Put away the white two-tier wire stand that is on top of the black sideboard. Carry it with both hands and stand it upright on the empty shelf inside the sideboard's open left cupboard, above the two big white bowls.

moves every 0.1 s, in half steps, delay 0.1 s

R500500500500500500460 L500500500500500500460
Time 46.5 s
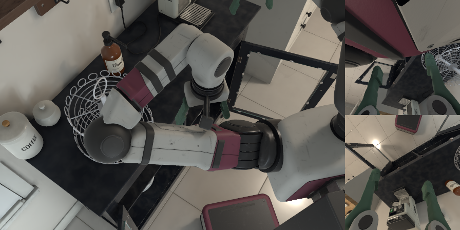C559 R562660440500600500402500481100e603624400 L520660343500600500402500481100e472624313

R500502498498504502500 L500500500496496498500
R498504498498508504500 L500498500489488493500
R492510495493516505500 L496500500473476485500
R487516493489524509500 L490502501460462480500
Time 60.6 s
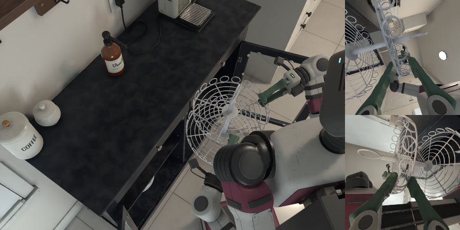C559 R573711387414526456524596512025e636735369 L548710353543486589493401488029e556704255

R500542498498500502500e498542498 L502538500e506548505
R500542498e498542500 L500538500e504548504
R500540498e500542500 L500538500e504548504
R500540500e500540502 L500538500508500497500e506548505
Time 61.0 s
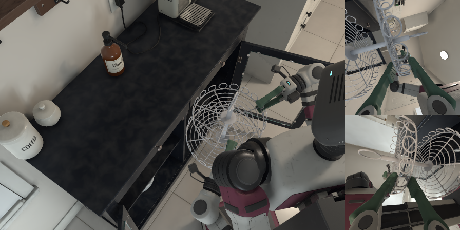C559 R573721387414526456523597511025e636745369 L548719353543486589493401488029e556714255

R500538500e500538502 L502534500e506546505
R500540498e500540500 L502536500508500499500e504544502
R500540498e500540500 L502536500e502544502
R500538498e500540502 L500534500e502542502
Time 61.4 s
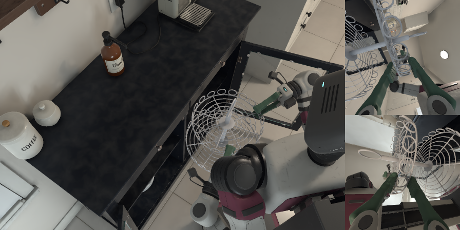C559 R573730387414526456523597511025e636754369 L548728353543485589493401486029e556723255

R500540498e500540500 L500536502e504542502
R500536498e500538502 L502534502e504542502
R500536500e500538502 L502532500e506540503
R500536500e500538502 L502534500e506540503
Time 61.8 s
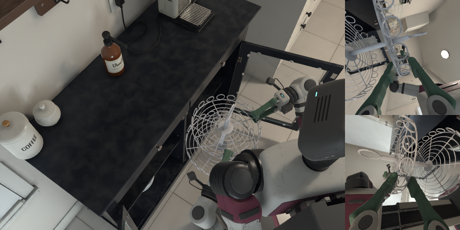C559 R573737387414526456523597511025e636760369 L548735353544484589493401486030e556729255

R500538498e500540500 L502536500e504540502
R500538498e500540500 L500536500e502542502
R500538498e500540500 L500536500e502542500
R500538500e500540502 L502534502e504542502
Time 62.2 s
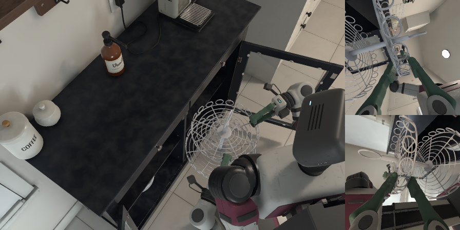C559 R573747387414526456523597511025e636771369 L548745353544484589493401486030e556740255

R500538500e500540502 L502534502e504540502
R500538498e500540500 L502536500e504540502
R500540498e500540498 L500538500e504542502
R500540498e500540498 L500538500e504542502
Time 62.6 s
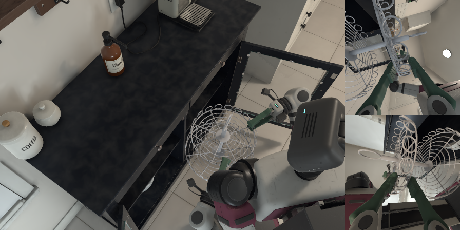C559 R573755387414526456523597511025e636779369 L548754353544484589493401486030e556749256

R500538498e500540500 L500536500e504540502
R500536500e500538502 L502534500e504540500
R502536500e500538502 L502532502e504540500
R502538500e500538500 L502534502e504540502
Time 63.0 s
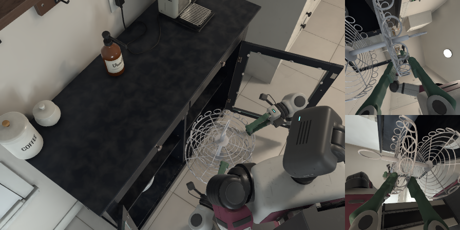C559 R573764387414526456523597511025e636788369 L548762353543484589493401486030e556757256

R500536498e500538500 L500534500e502538500
R500538498e498538500 L500534500e504540500
R500538498e500540500 L500536500e504540502
R500538500e500540502 L502536500e504540502
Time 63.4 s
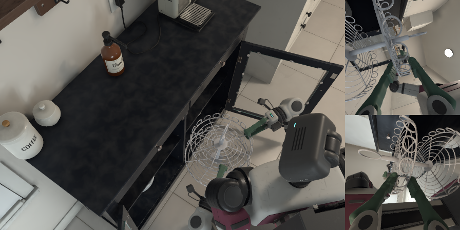C559 R573772387414526456523597511025e636796369 L548771353544484589493401486030e556766256

R500538500e500540502 L502536500e506542503
R500538500e500540500 L502536500e504542500
R500538498e500540500 L500534500e502540500
R500538498e500540500 L500534502e502540500
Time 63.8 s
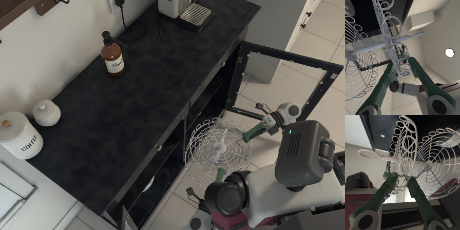C559 R573781387414526456523597511025e636805369 L548779353543484589493401486030e556774256

R500538498e500540500 L500536502e502542502
R500538500e500540502 L502536500e504542502
R500536500e500540504 L502534500e504540500
R502530498e499538506 L502528500e502538498
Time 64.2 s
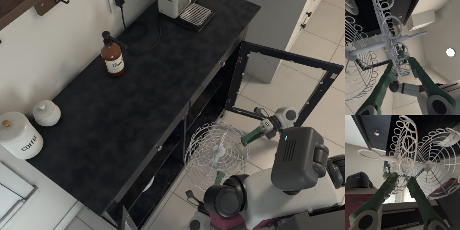C559 R573789387414526456523597511024e635814369 L548788353543484589493401486030e556783255

R502522498e499532506 L500520500e500532498
R500516500e500522504 L500514502e500522500
R500510500e500512500 L500508502e504514502
Re500506498
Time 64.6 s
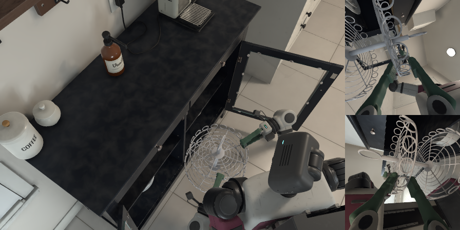C559 R573793387414526456523597511024e636818370 L548792353544484589493401486030e556788255

R500502498
hold
hold
R500506498 L500502500
R500516498e500516500 L500514500e504516500
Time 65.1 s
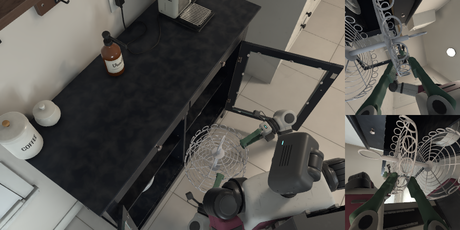C559 R573793387414526456523597511024e636819370 L548792353544484589493401486030e556788255

R500532500e500532502 L500530500e504534500
R500544500e500542498 L500542502e506544503
R500550500e501542494 L502546502e506544505
R502544498e500540496 L502542500e506542503
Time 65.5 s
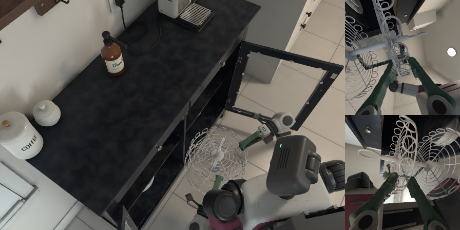C559 R573801387414526456523597511024e636827369 L548800353544484589492401486030e556796256

R502538498e500540500 L502536500e504540500
R500538500e500540502 L500536500e502540500
R500538500e500540502 L500534500e502540500
R500532500e499538506 L500528500e502538498
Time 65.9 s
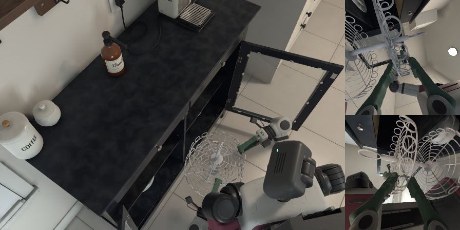C559 R573811387414526456523597511024e636836369 L548809353544484589493401486030e556805256

R500518500e499530510 L500516500e500528498
hold
hold
R502500498
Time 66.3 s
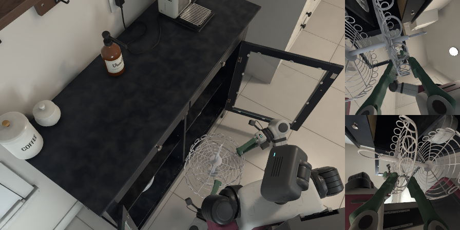C559 R573814387414526456523597511024e635839370 L548812353543484589493401486030e556809255

hold
hold
R494502503500498500500 L496498504506496499500
R483502508500496500500 L487500507506494499500
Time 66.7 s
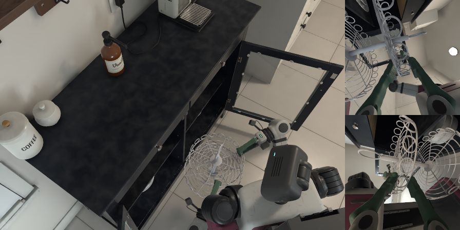C559 R573814387414526456523597511024e635839370 L548812353543484589492401486030e556809255

R466504516498492502500 L475502511506492499500
R451506523498490502500 L464504514504490498500
R439504528500486500500 L456502517504486498500
R428502530500484500500 L450500517504482498500
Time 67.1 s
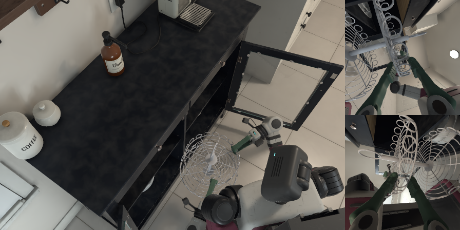C559 R565815391418525450522597512024e626835376 L541813356537484591493401485030e551810255

R422500530500484500500 L446498514504482498500
R419498525500484500500 L442496512504482498500
R419498521500486502500 L441496510504482498500
R419498519500488502500 L441496510504484498500
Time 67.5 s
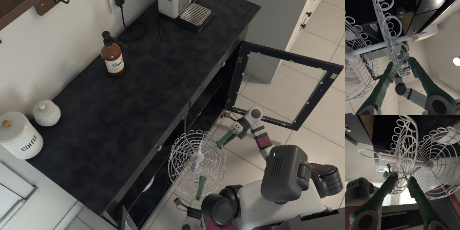C559 R547815397426526438521597515024e614824385 L529814359524484596495401485030e543810254

R421494520498490498500 L436492511504488496500
R423492520496494496500 L434486513503492494500
R432492517496500496500 L438486513501496494500
R444494514 L446490512
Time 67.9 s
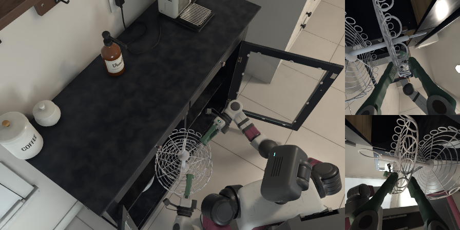C559 R530814401431526432522596515024e604808393 L515812361517485597494401486030e525805253

R461504512498504500500 L459502512504500496500
R473516509498504500500 L467512510504502496500
R477518508500506500500 L471512509504504498500
R479512506500506500500 L471508507506504501500
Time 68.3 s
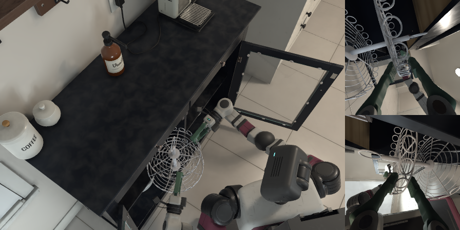C559 R522816403430527434524596514023e600799395 L506815364518486597491401487029e511800255

R479506506500508502500 L469502509506506501500
R477502508500508502500 L465498510506508499500
R479500506498506500500 L469494511
R485498504498504498525 L477494510
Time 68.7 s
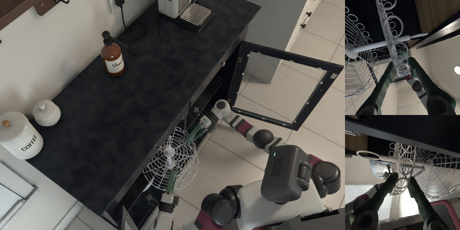C559 R517818405426528438524596514023e597794396 L499816366524486596491401488028e498794260

R494496501
L496494502
hold
hold
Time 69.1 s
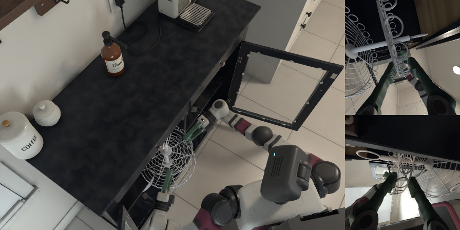C559 R515817405426528439525596513034e596791396 L497816367523485596491401487027e497794261

R500500500
hold
hold
hold
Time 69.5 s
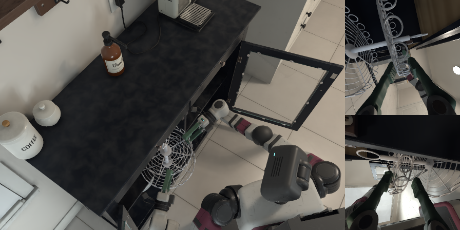C559 R515817405426528439525596513048e596790396 L497816367523485596491401487027e497794261

hold
R502500500500500500512 L494492503502500498504
L485490508501500494500
L474490517499498492500
R502498500 L463490524497494492500
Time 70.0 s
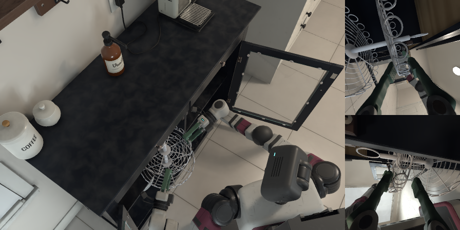C559 R515818405426528439525596513049e596790396 L495815368523486596489401488027e491788265

R513496505 L457494528499492494500
R527494509 L455496529500490496500
R541490508500500502500 L455496527500490496500
R548490507 L457496528500490498500
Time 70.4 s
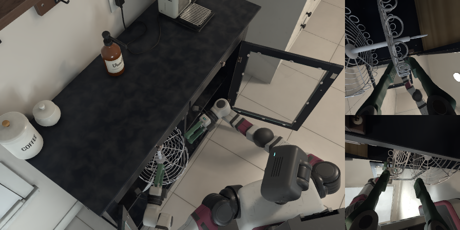C559 R519816406426528439525596513060e601800396 L485814374516487598487401489028e481781274

R544492507 L457498528500488498500
R532492505500498500500 L455498527500486500500
R516496502 L453498527500488500500
L455500527500488500500
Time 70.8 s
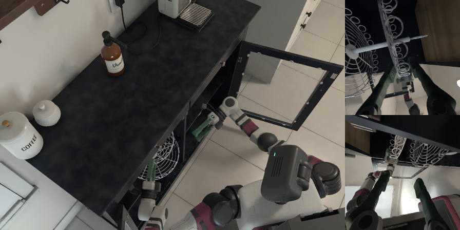C559 R528815408426528439525596513060e606806396 L476814380508488599488401489028e477780280

L461508522502486500500
L470516515502486500500
R500498500 L477514510502488498500
L481506508500492498500
